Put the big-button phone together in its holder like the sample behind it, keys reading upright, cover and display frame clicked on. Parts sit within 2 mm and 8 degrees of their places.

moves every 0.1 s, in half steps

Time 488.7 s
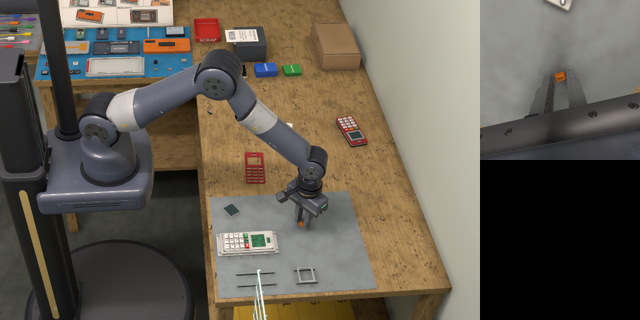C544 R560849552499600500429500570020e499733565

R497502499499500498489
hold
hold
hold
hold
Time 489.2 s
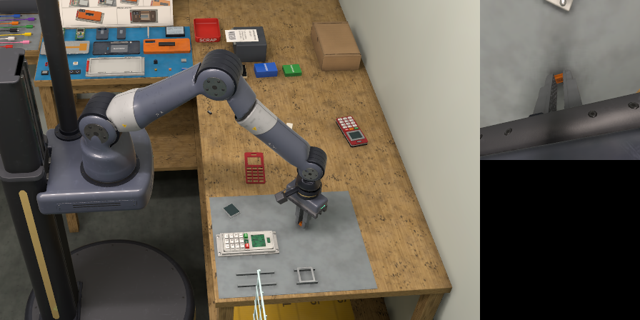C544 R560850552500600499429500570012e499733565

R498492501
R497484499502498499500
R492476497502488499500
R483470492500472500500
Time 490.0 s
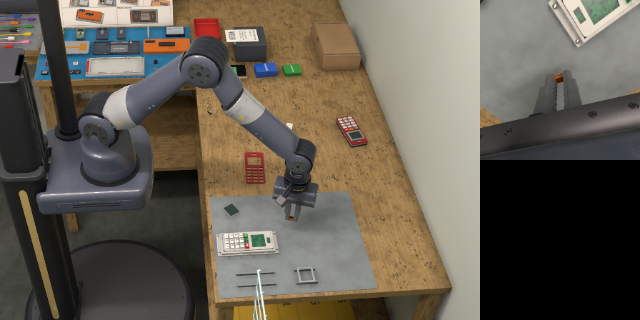C544 R550839547500600500401500515012e490723564

R447486476500408500500
R447492476500408500500
R449498475500408500500
R449502475500406500500
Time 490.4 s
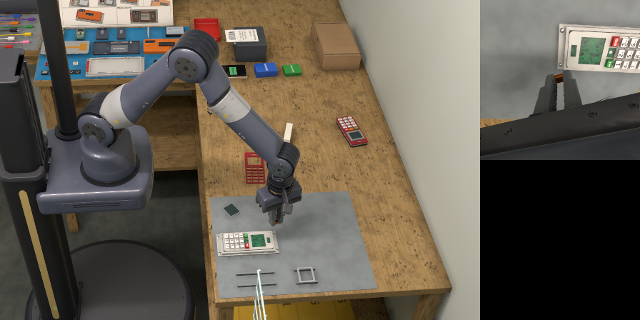C544 R539838542500600500414500449012e484718561

R449504475500406500500
R447506476500406500500
R447510476500408500500
R449514475500412500500
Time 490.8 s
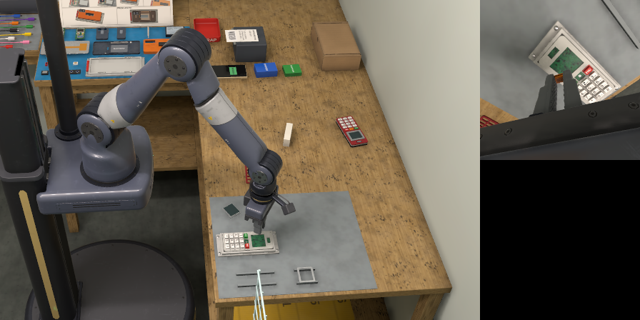C544 R527840537500600500467500406012e479715558

R455516479500422500500
R466514483500436500500
R477510489500456500500
R484506494500474500500
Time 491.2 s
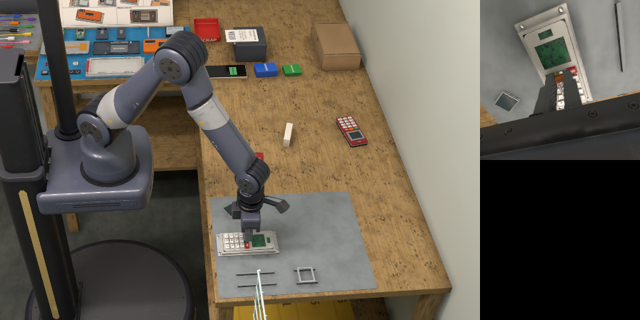C544 R521843533500600500508500400012e477715555

R492502497500488500500
R497500499
hold
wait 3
R501500502
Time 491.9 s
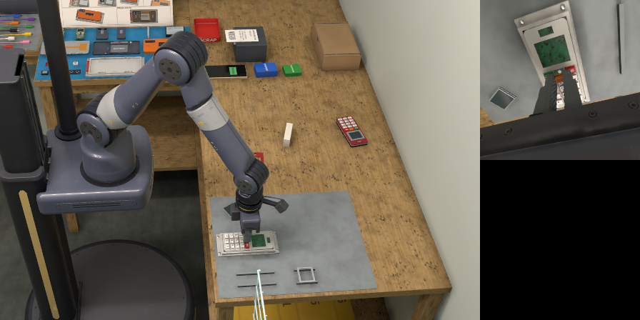C544 R520843533500600500511500401012e477715555

hold
hold
hold
R500504500
R500508500
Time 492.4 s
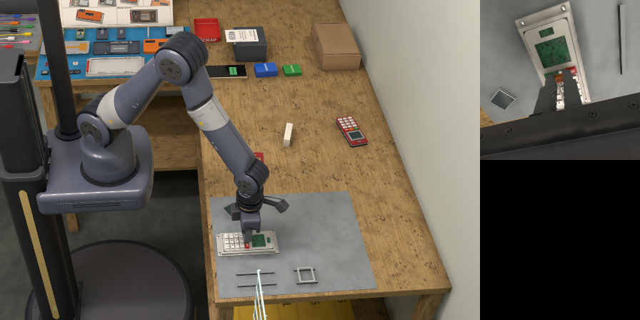C544 R521843533500600500511500401012e478715555

R500510500
R500510500
hold
R498502501500500500505
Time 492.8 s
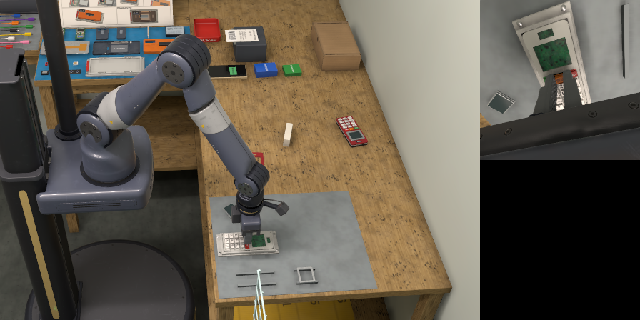C544 R521846533500600500511500401012e479716554

hold
hold
R500500500
R500498500
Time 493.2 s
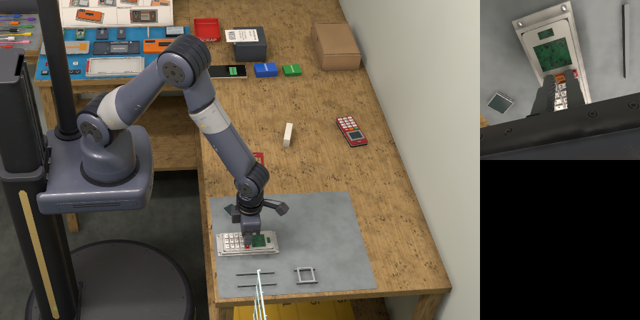C544 R521846533500600500511501401017e479716554

R500492500
R499482503
R494470516500498500500
R489462538500496500505
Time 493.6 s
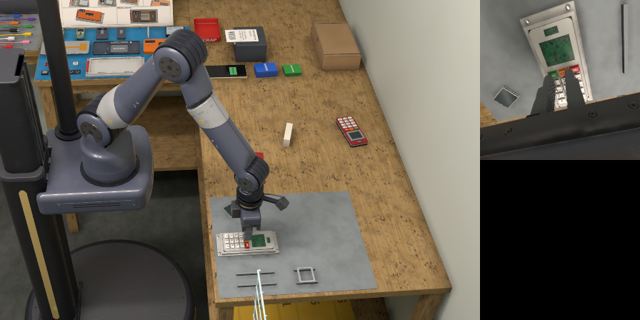C544 R520841536500600500512500401017e477714556

R483470572500492500500
R477484603500488500508
R475494617500488500500
R473498623500486500504
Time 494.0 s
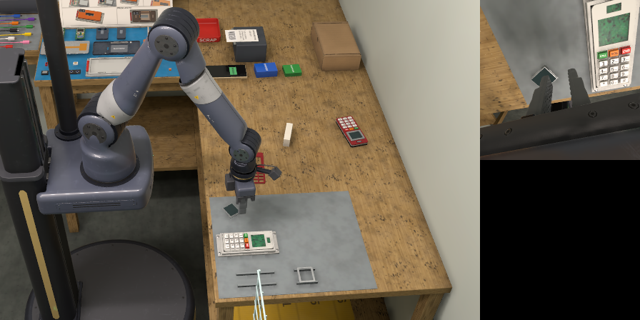C544 R516838558500600500520500402030e473708567

R471500624500486500500
R471500624500486500503
R471500624503486501500
R472500625503486501500
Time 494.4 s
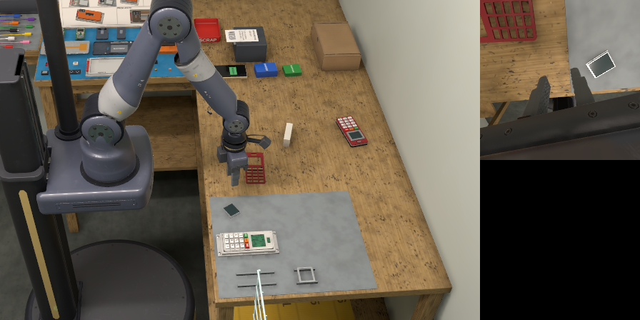C544 R510838585500600500531500405033e470705582

R473500623502486499500
R473498623502486499500
R474498624503486501500
R474500624501488502500
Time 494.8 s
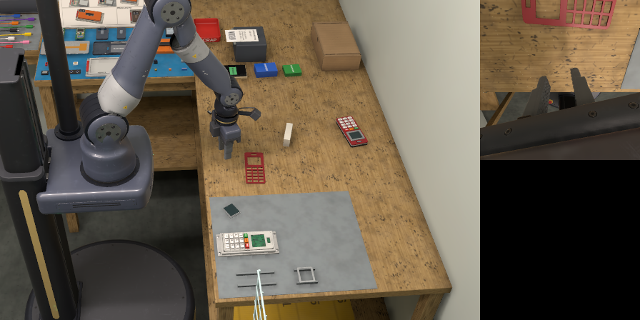C544 R504838612500600500541500409033e467705596

R475502626500488500500
R474502624502486499500
R476502624503486501500
R475504622503486501500
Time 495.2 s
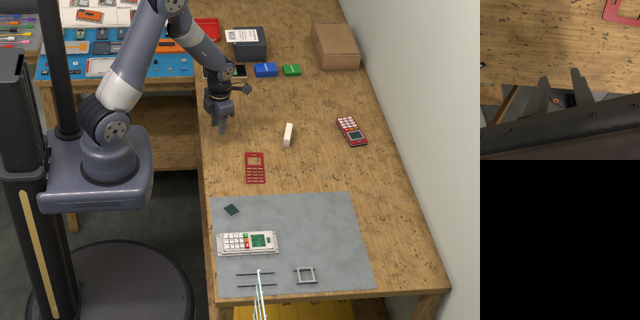C544 R499838639500600499550499413033e464707610

R474514624503486501500
R475522622503486501500
R479530607500488500500
R483530583500492500500
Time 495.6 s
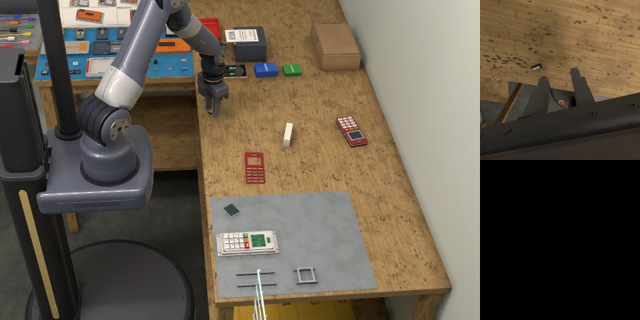C544 R493844664500600499558499418033e462714626

R488524556503494501500
R494514534
R498506514
hold
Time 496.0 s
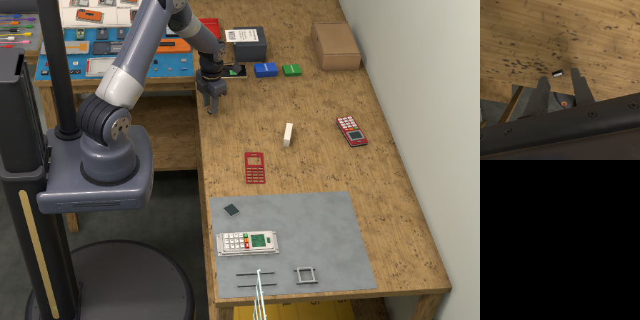C544 R492847671500600500559500419033e463719632

hold
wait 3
R500498496
hold
hold
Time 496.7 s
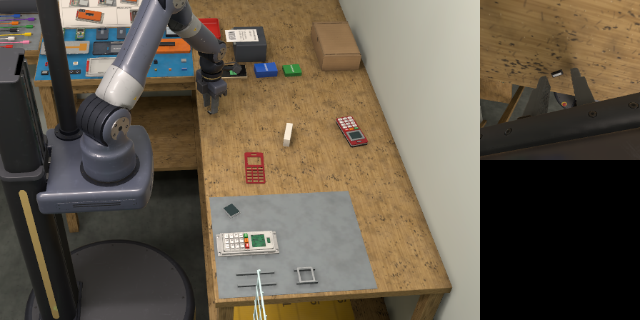C544 R492847670500600500559500419033e463718631

hold
R496508502500496500490
R495518504500492500500
R495518503
R497514499
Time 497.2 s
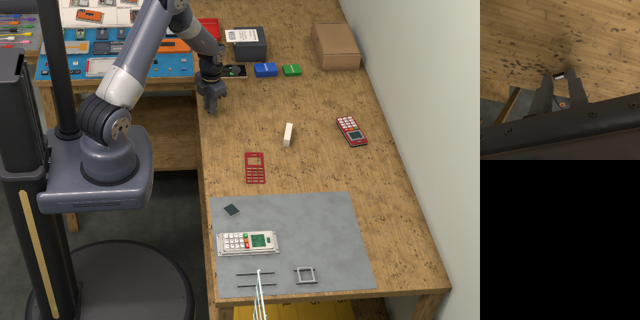C544 R492850671500600500562500422023e463720633

R499508498
R500502500500500500490
R499500498
hold
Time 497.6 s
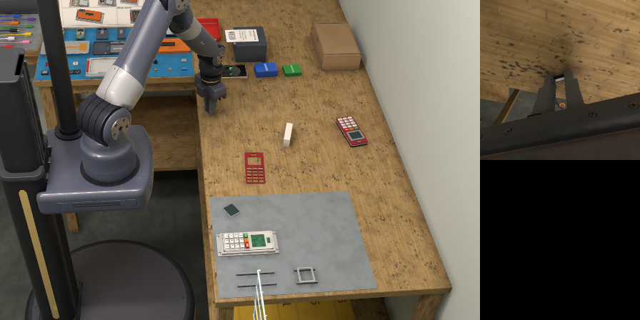C544 R492851671500600500562500422016e464721634

hold
R499498498500500500497
R499492498
R500484496
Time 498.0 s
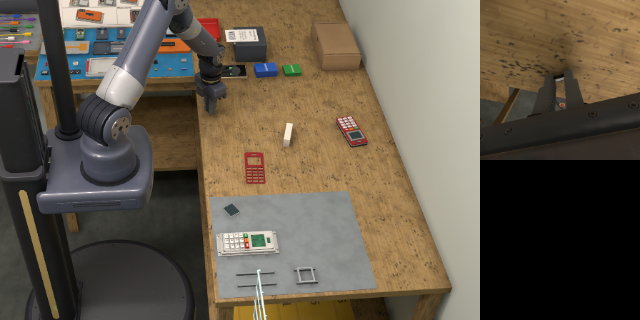C544 R492850671500600500562500422016e464721634

R505468482
R511452462500504500500
R522448428500510500500
R532452397500512500500
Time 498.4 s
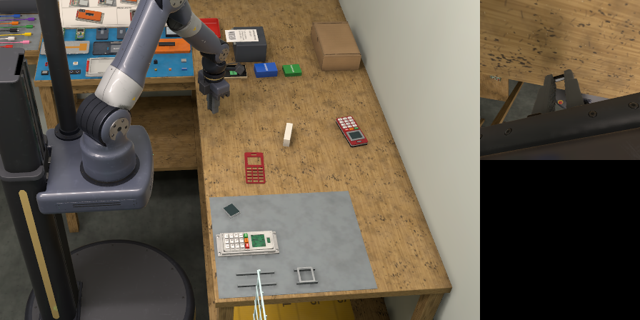C544 R495840660500600500558500419016e462714625

R539468379500514500500
R539484374500514500500
R540496376500514500500
R541498373499516498500
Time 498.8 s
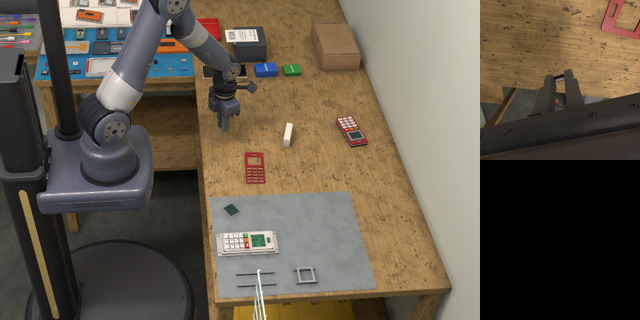C544 R504837633499600501549501413016e465708610

R541500373499516498500
R540500376498514501500
R540500376498514501500
R541500373499514498500
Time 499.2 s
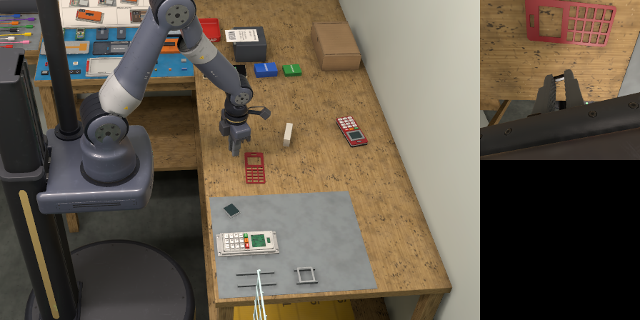C544 R513837606499600501539501408016e470706596

R541500373499516498500
R542500372497516499500
R542500377497514499500
R541502375500514500500
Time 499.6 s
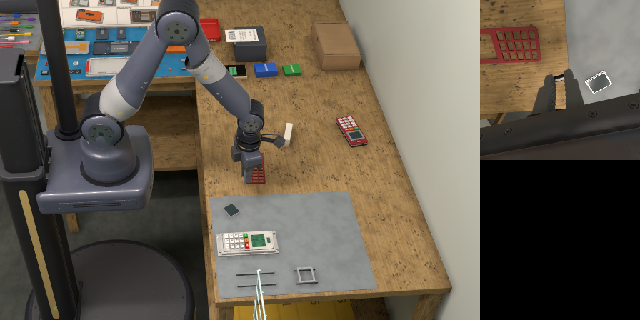C544 R521837579500600501529501404016e474708582

R541502375500514500500
R541502373497514499500
R541506373497516499500
R540512378498514501500
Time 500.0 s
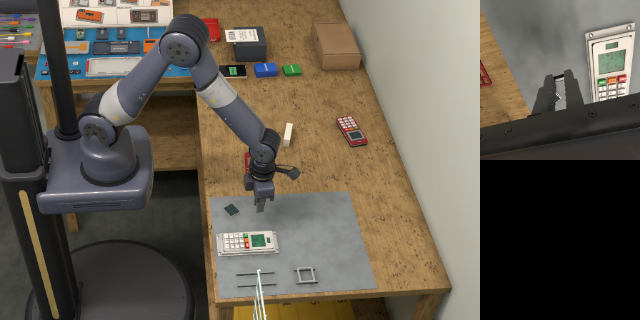C544 R530838552500600501518501402016e479712568

R536520393500512500500
R528526417499510498500
R519522445497506499500
R511514466497504499500
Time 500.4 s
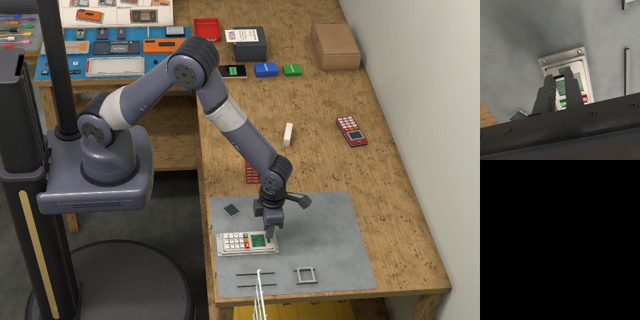C544 R535843536500600500512500401016e484719557

R504506485
R500502496
hold
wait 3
R499498503
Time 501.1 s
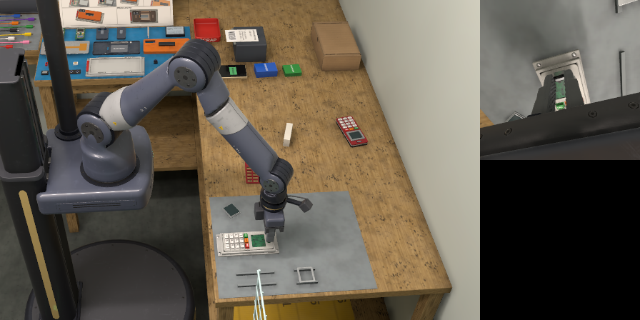C544 R536844535500600500511500401016e485720556

hold
hold
hold
R498506501
R498514501
